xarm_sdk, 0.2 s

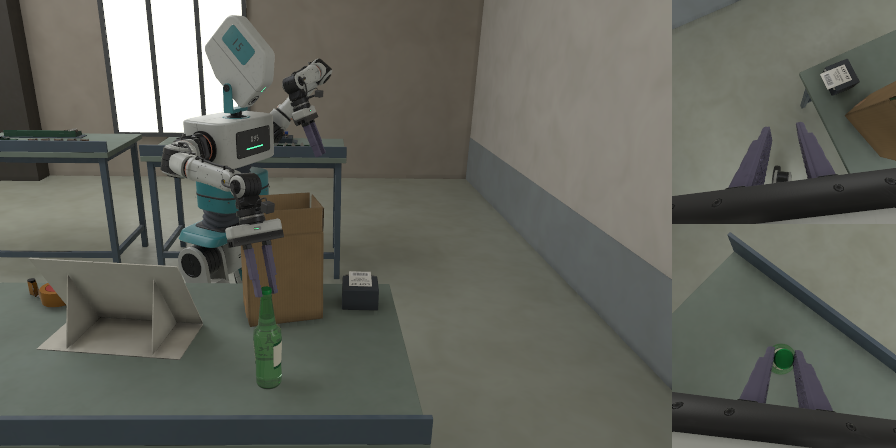R 619 -612 1007, 33 -20 -92, -51 -86 0, 29. L 362 105 1188, 38 8 -92, 22 -98 0, 38. Base. Camera 1295 -1545 1592, -44 83 -34, 88 47 1
right.set_servo_cartesian([618.6, -611.8, 1007.0, -179.9, -22.9, -31.0])
right.set_gripper_position(192)
left.set_servo_cartesian([362.2, 105.4, 1187.7, 179.7, -22.9, 12.8])
left.set_gripper_position(252)
base.move(0.0, 0.0, 0.0)

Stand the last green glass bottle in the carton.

right.set_servo_cartesian([618.4, -610.7, 1033.0, -179.8, -23.1, -31.1])
right.set_gripper_position(124)
left.set_servo_cartesian([361.9, 105.7, 1188.0, 179.7, -23.0, 12.8])
